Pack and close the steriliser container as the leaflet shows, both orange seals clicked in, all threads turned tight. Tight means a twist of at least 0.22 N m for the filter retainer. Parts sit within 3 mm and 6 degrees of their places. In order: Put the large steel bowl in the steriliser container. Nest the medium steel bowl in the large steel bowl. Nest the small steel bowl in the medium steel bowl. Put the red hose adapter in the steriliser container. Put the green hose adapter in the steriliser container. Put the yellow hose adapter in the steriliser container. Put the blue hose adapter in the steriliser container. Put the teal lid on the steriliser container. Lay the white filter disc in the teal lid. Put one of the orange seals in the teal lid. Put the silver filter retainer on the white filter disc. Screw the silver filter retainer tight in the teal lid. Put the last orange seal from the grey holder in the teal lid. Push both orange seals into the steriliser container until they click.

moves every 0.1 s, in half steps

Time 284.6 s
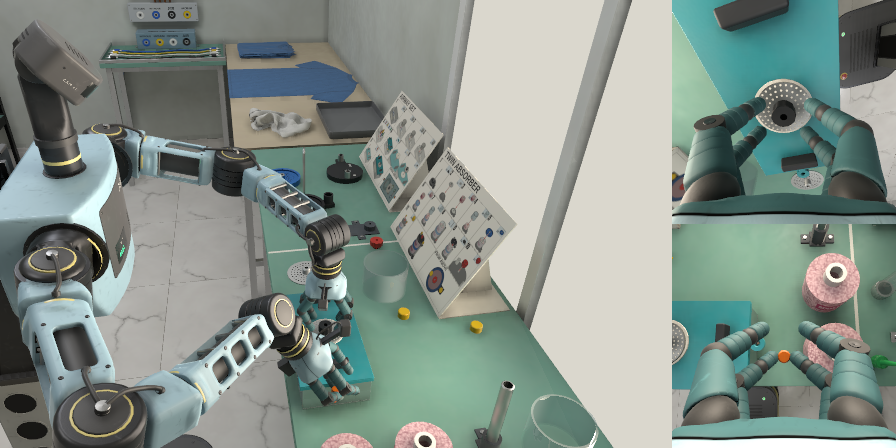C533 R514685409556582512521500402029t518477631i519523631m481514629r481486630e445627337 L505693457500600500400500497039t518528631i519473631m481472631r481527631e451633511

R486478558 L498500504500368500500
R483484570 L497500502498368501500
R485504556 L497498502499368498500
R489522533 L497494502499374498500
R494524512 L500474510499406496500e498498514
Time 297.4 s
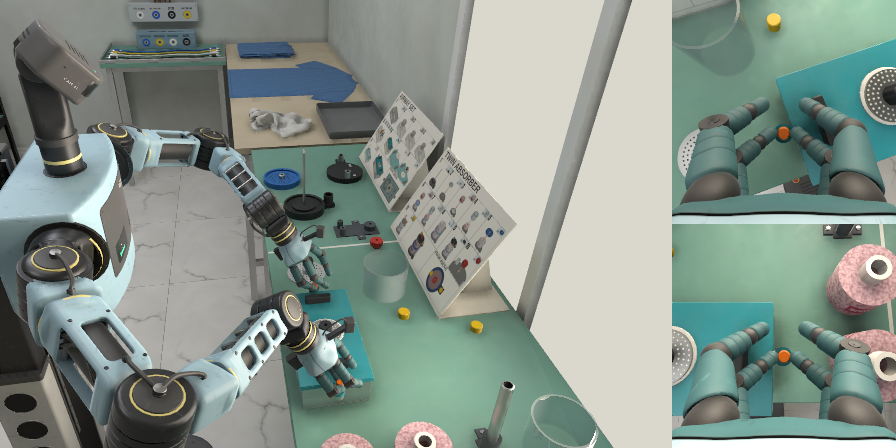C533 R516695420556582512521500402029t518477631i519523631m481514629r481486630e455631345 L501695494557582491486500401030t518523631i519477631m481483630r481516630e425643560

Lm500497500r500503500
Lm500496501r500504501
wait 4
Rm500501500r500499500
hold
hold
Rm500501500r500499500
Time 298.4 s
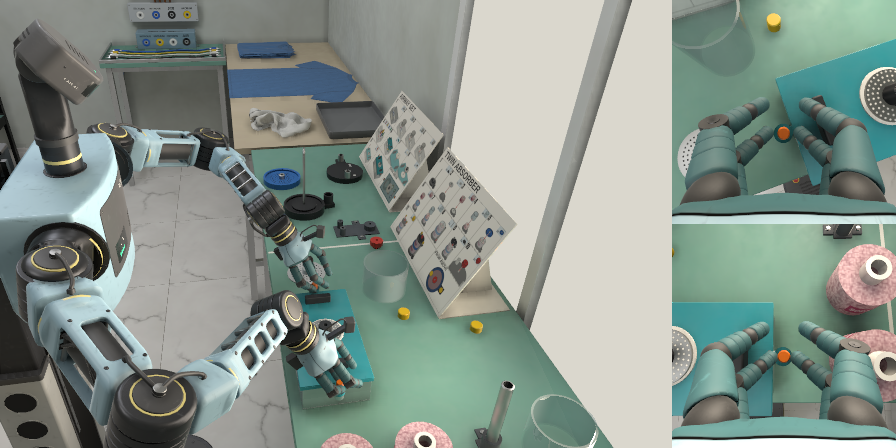C533 R516695420556582512521500402029t518477631i519523631m481515629r481485630e455631345 L501695494557582491486500401030t518523631i519477631m481480631r481519631e425643560

hold
hold
Rm500502500r500499500
Rm500503501r500498501
Rr500497501
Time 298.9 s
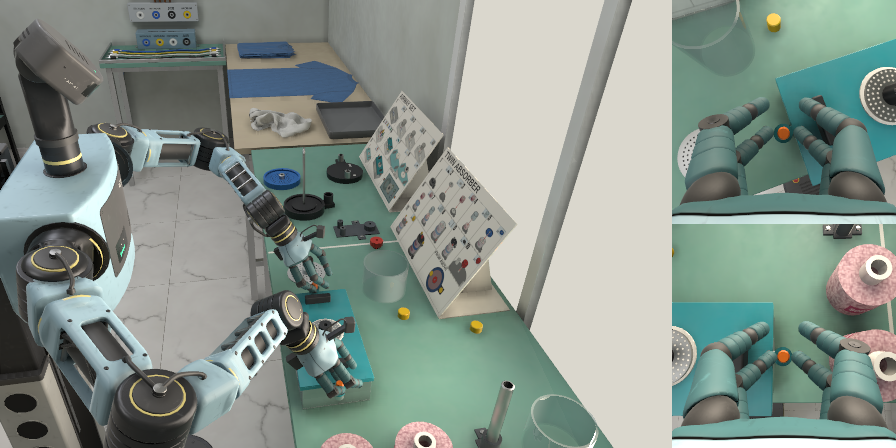C533 R516695420556582512521500402029t518477631i519523631m481517630r481483630e455631345 L501695494557582491486500401030t518523631i519477631m481480631r481519631e425643560

hold
Rr500498501
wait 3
R500484503m500501501 L497484502
R501472504 L498470504
R500474503 L498472504
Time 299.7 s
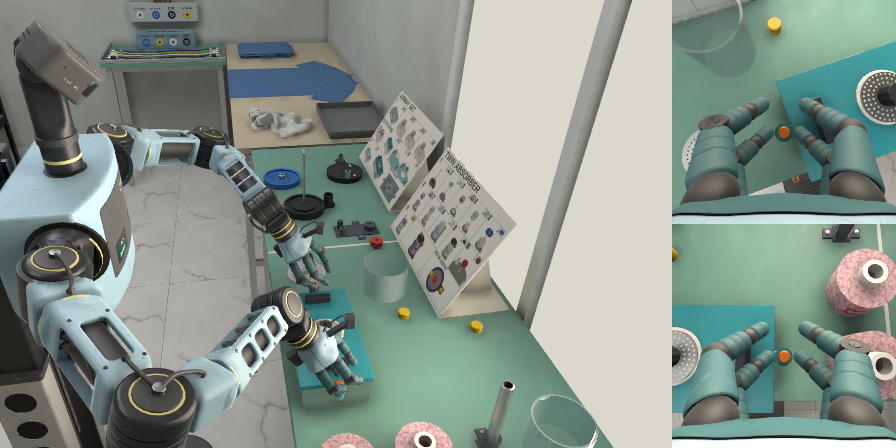C533 R517692420556582512521500402029t518477631i519523631m481519631r481480631e455630345 L501692494557582491486499401030t518523631i519477631m481480631r481519631e425642561

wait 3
R498498501
R498498501
hold
hold
Rt500505500i500496500m500495500r500506500 Lt500494500i500505500m500504500r500495500
hold
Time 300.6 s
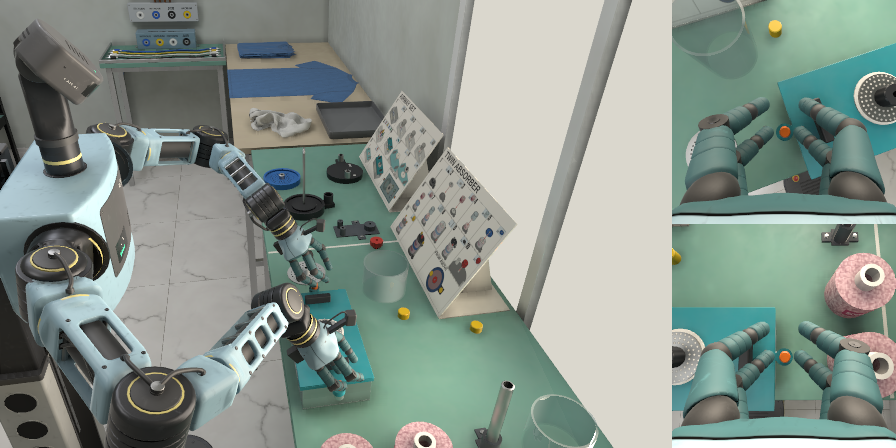C533 R517691420556582512521500402028t518478631i519522631m481519631r481482631e455630345 L501691494557582491486500401028t518522631i519478631m481481631r481519631e425641561

Rt500505500i500496500m500495500r500506500 Lt500494500i500505500m500504500r500495500
Rt500505500i500496500m500495500r500506500 Lt500494500i500505500m500504500r500495500
Rt500505500i500496500m500495500r500506500 Lt500494500i500505500m500504500r500495500
Rt500505500i500496500m500495500r500506500 Lt500494500i500505500m500504500r500495500
Rt500505500i500496500m500495500r500506500 Lt500494500i500505500m500504500r500495500
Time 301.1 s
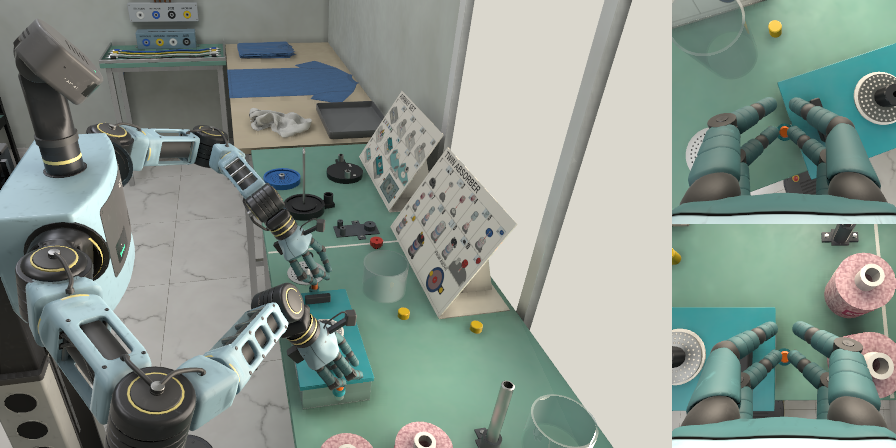C533 R517691420556582512521500402013t518487631i519516631m481511631r481491631e455630345 L501691494557582491486500401010t518512631i519486631m481487631r481511631e425641561

Rt500505500i500496500m500495500r500505500 Lt500494500i500505500m500504500r500495500
Rt500505500i500496500m500495500 Lt500494499i500505500m500504500r500495500
Rt500505500i500496500 Li500505500m500504500r500496500
R497502500t500505500i500496500 L498502501t500498500i500505500m500504500
R499510498t500503500i500496500m500497499 L499510498i500505500m500505500
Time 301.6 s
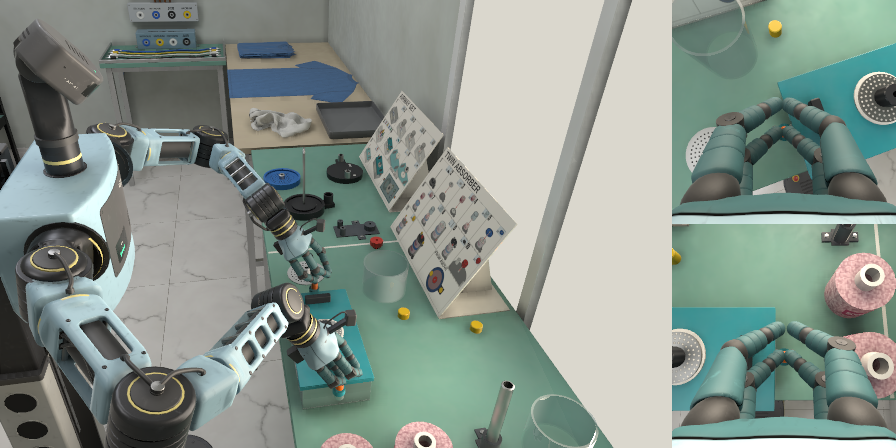C533 R517691420556582512521500402000t518494631i519510631m481507632r481493632e455630345 L501691494557582491486500401000t518505631i519491632m481492631r481506632e425641561

R499512498i500496500 L499512498t500496498i500506497m500505497r500494497
Ri500495500 Lt500495498i500506497m500505497r500493497
Ri500499500r500504499 Li500506497m500506497
Rt500504498i500495498m500493497r500508497 L500508503m500506498
Rr500507497
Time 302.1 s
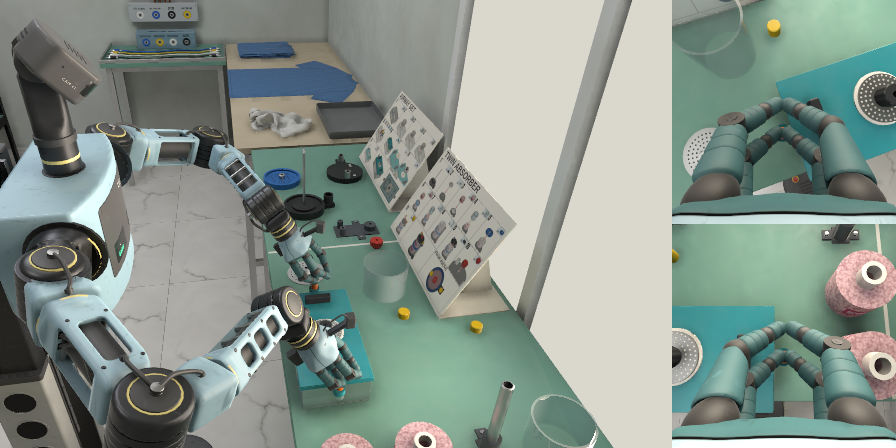C533 R517692420556582512521500402000t518495632i519509632m481507632r481494632e455630345 L501692494557582491486499401000t518505631i519492631m481492631r481504630e425642560

Lt500497498m500505498r500495498
Rr500507497 Li500505498
L500510503r500496499
L500512503
L500516503m500505498
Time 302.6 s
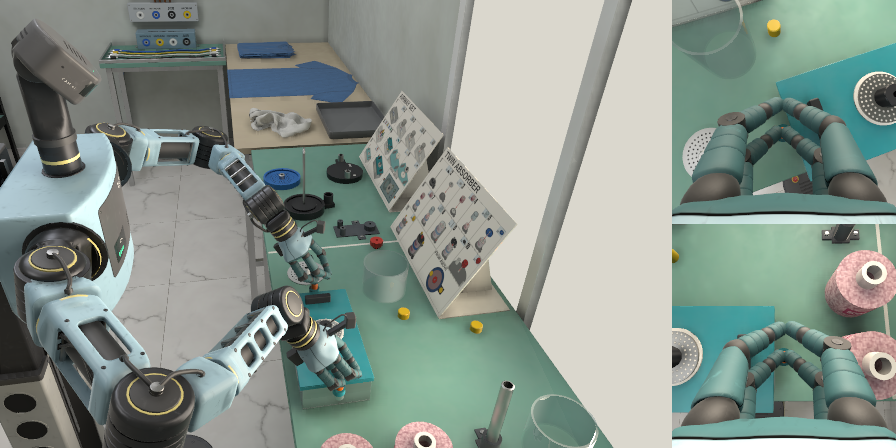C533 R517692420556582512521500402000t518496631i519508631m481507632r481494632e456630345 L501692494557582491486499401000t518505631i519492631m481492631r481504630e425642560

L500524503r500497499
L498528504t500497499m500505498
Ri500496498 L498530504m500505498
L498532507i500504498
Lt500497499m500505498
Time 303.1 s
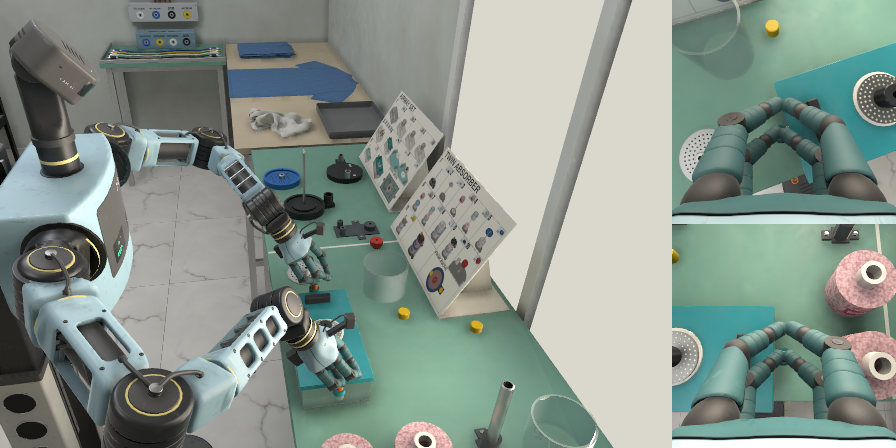C533 R516692420556582512521500402000t518496631i519508631m481506631r481493632e456630345 L502693493557581491486499401000t518505631i519492631m481490631r481502628e425642560

Ri500496498m500495498 Lr500500501
Rt500503499 Lt500498499
Rr500507497 Li500504498
Rt500502499 Lm500505498
Ri500496498 Lm500504498
hold
R500506503m500495497 L496520508r500500502
R500510503 L496504508
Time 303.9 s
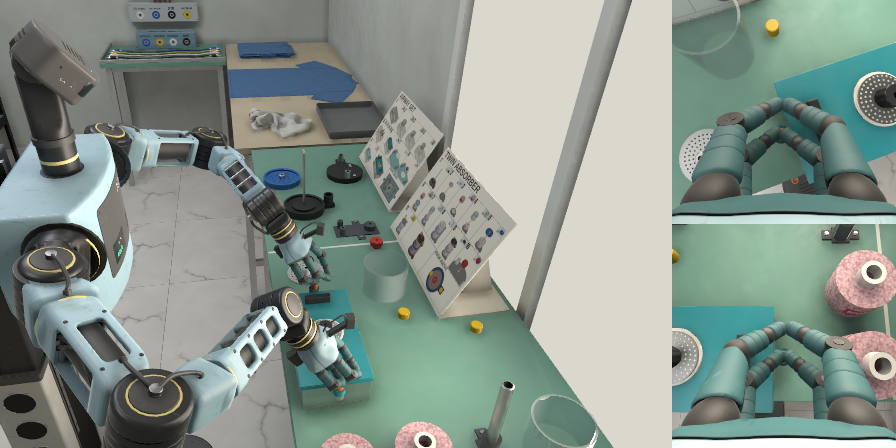C533 R517693420556582512521500402000t518496631i519508631m481506631r481493632e456630345 L502693493557581491486499401000t518505631i519492631m481490631r481502627e426643560

R498516501 L496496508
R498522501i500497498m500495498r500506497 L498496507
R499528498
R499530498r500505498
R498530497
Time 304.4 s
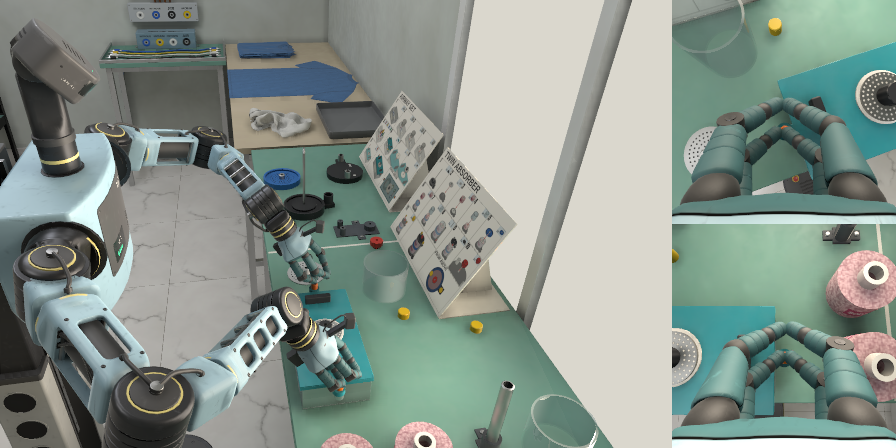C533 R517693420557581512521500402000t518496631i519509630m481507630r481494631e456631346 L501692494557582491486499401000t518505631i519492631m481491631r481505630e425642560

hold
hold
R498530497
Rm500495499
Lr500497499
Lt500498499i500503498m500504499
R498530497r500504499
hold
hold
L505502496t500499499
hold
L505502496
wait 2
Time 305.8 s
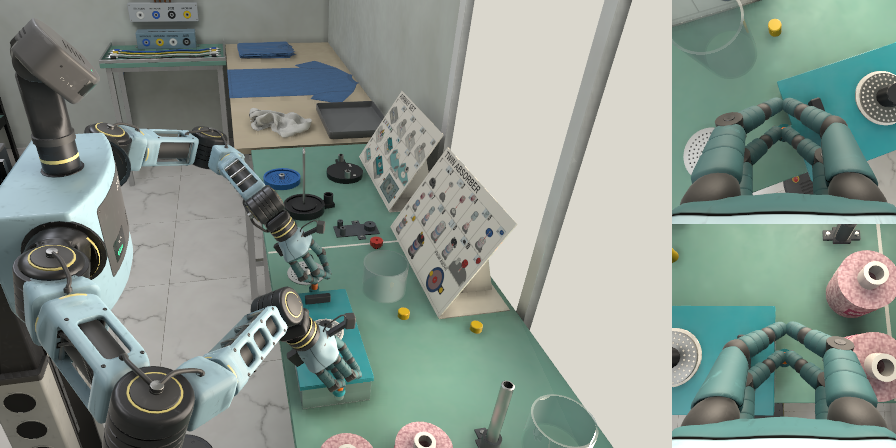C533 R517693420557581512521500402000t518496631i519509630m481507630r481495630e456631346 L501692494557582491486499401000t518505630i519492630m481491631r481504630e426642560

R498510497t500500499i500498499m500497499r500502499 L502482499t500500499i500502499m500502498r500499499
R498486497t500490501i500507501m500508501r500491501 L500460500t500510501i500492501m500492500r500510501e504478505
R496460495t500476501i500519501m500522501r500477501 L488438504t500523501i500479501m500479501r500524501e496466515
R492434493t500473501i500524501m500528501r500471501 L471426512t500527501i500474501m500475501r500529501
R484414485m500521500r500478500 L451418521
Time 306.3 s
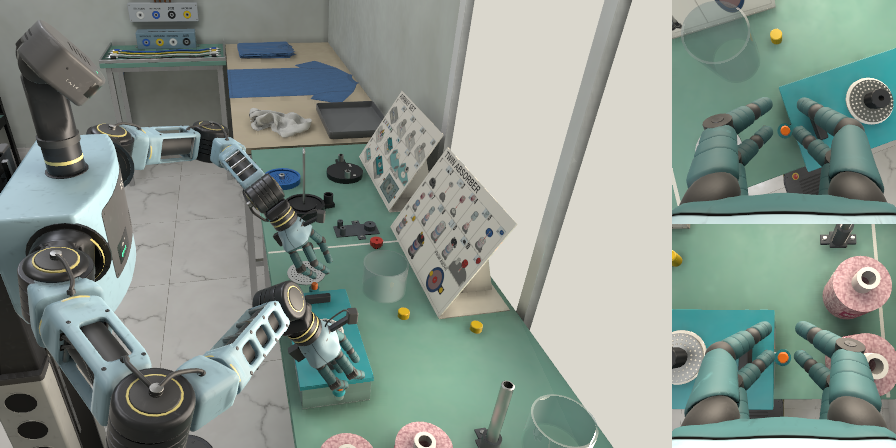C533 R517690420556582512521500402024t518480632i519520631m481520631r481481631e455629344 L501686494557582491486500401025t518521632i519480632m481479632r481518631e425637562

R475404476t500491499 L438416531i500490499m500490499
R472400466m500503499r500496499 L433418535t500502500r500504500
R471402462 L436422535m500499500
R477416465m500499500r500501500 L446434528
R481436474 L458448521m500501500r500499500
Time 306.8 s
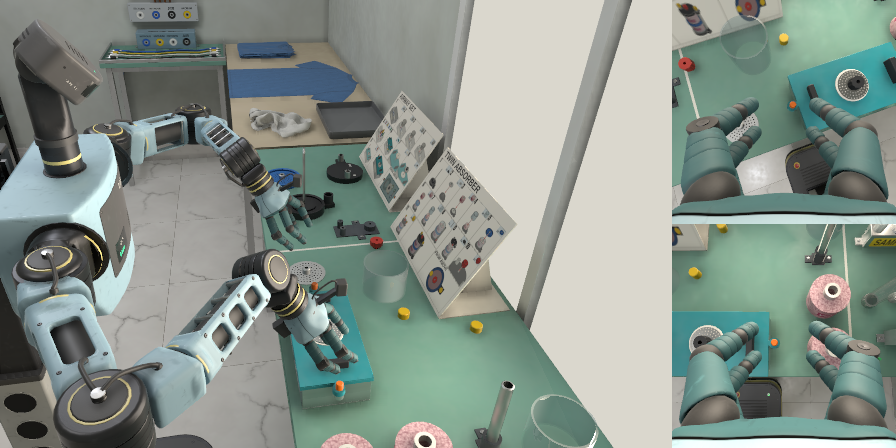C533 R511667413556582512521500402051t518466631i519534631m481534631r481466631e446623337 L487666502557581491486500401052t518534631i519466631m481466631r481534631e415630570

R488462484t500501500 L474470512t500499500i500501500
Ri500499500m500499500r500501500
Lm500501500
R498500501
hold
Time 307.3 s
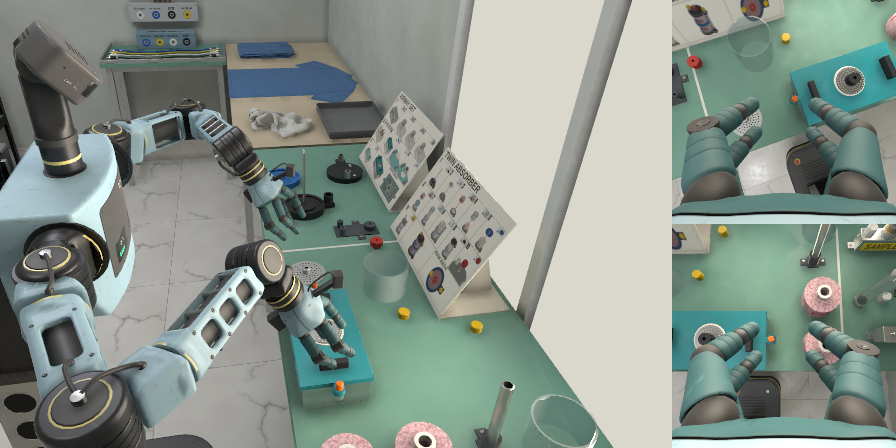C533 R510662411556582512521500402050t518467631i519533631m481533631r481467631e444622336 L484662503557582491486500401050t518533631i519467631m481467631r481534631e412628572

hold
hold
L496500501
L494500502
hold
hold
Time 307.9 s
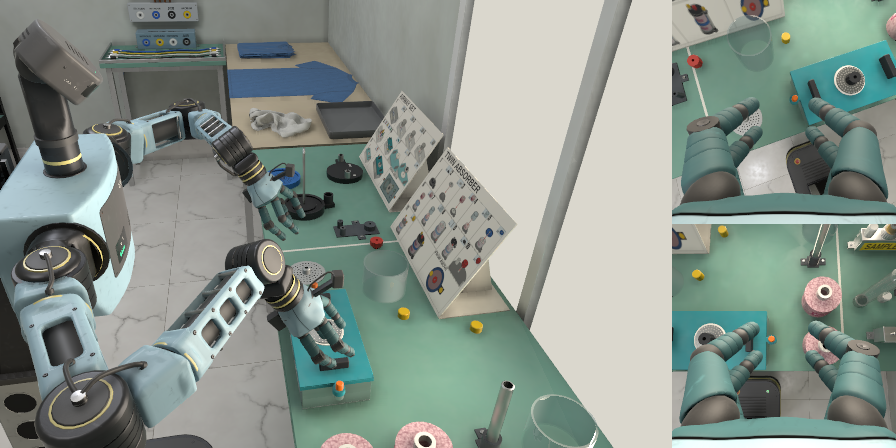C533 R510662411556582512521500402050t518467631i519533631m481533631r481467631e445622336 L484662503557582491486500401050t518533631i519467631m481467631r481534631e412628572

hold
hold
hold
hold
hold
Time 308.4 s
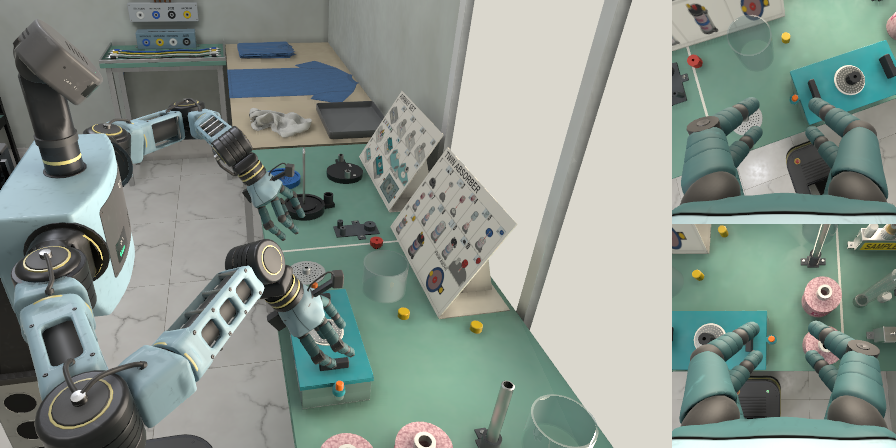C533 R510662411556582512521500402050t518467631i519533631m481533631r481467631e445622336 L484662503557582491486500401050t518533631i519467631m481467631r481534631e412628572

hold
hold
hold
hold
hold
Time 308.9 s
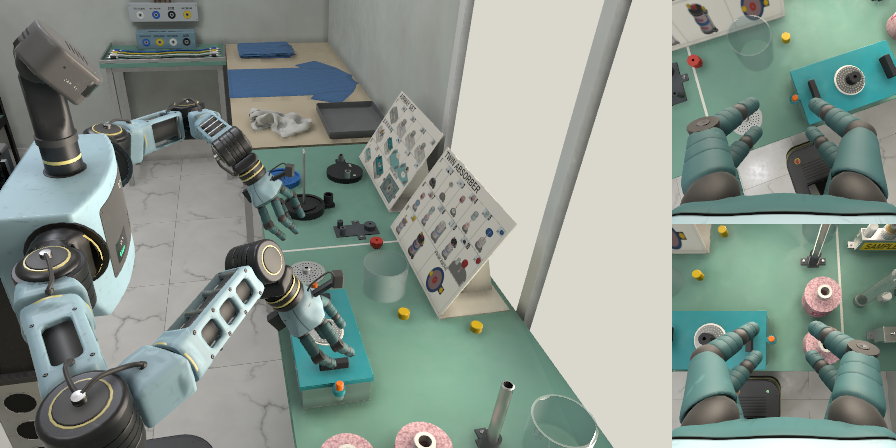C533 R510662411556582512521500402050t518467631i519533631m481533631r481467631e445622336 L484662503557582491486500401050t518533631i519467631m481467631r481534631e412628572

done
